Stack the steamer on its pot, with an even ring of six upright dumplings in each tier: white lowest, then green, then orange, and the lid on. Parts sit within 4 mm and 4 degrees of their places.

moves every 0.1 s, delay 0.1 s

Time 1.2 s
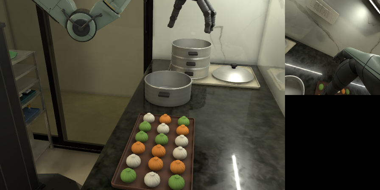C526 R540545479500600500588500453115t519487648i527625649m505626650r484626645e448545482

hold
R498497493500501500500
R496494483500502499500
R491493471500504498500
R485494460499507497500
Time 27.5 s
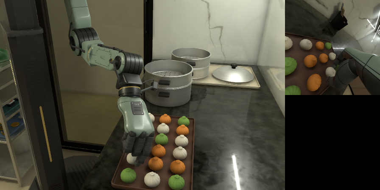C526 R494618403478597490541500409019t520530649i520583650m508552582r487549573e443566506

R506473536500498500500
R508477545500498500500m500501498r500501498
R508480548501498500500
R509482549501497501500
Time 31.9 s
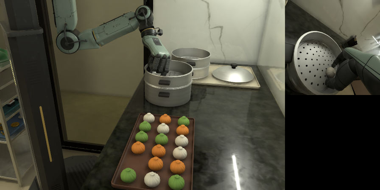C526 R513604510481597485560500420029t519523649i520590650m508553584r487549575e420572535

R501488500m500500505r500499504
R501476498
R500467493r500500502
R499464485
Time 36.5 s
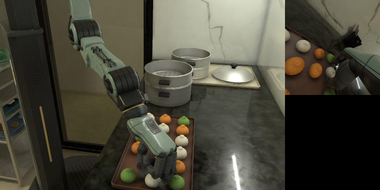C526 R507624383486597481581500441021t520529649i520585650m508553589r487548580e449555484

Rt500503499i500496499m500500499r500500498
Rt500505498i500495498m500500496r500500496
Rt501508499i501493499
R500496500m500500496r500500496
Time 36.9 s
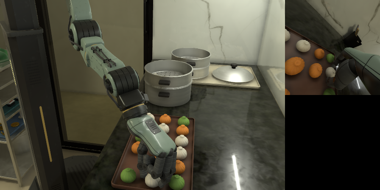C526 R507624383486597481581500441020t520529648i520583650m508553587r487548577e449555484

R500489500m500500496r500500497
R500480505t500506499m500500496r500500497
R501472513500499500500t500505499m500500496r500500497
R504471525500497500500
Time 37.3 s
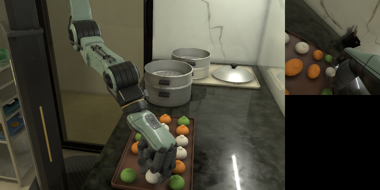C526 R507618385486597481581500441018t520531649i520583650m508553582r487548573e448557487

R507476540500495500500m500500497r500501497
R508481549501494501500
R508484552501494501500t500506499i501493499m500501498r500501498
R508484552501493500500r500502499
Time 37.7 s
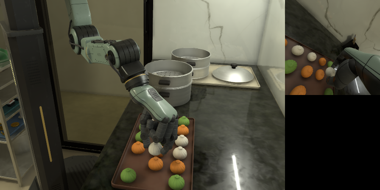C526 R510607403488597479585500448018t520531649i520583650m508553579r487549570e444564501

R508485553501492500500
R508486553501492500500
R508486553501491501500
R508486553501491501500
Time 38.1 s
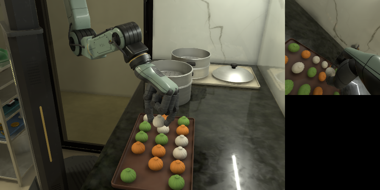C526 R513600426490597477591499458018t520531649i520582650m508554578r487551569e439569515

R508487553501491500500
R508488553502491500500
R508488553502491500500
R508488553501491500500
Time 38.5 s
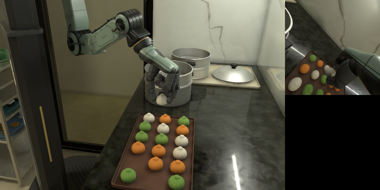C526 R517594449493597476596500471017t520531649i520581650m508554578r487551569e434571525

R508489554501491500500
R508490554501492500500
R508490554501492500500
R508492554501492501500
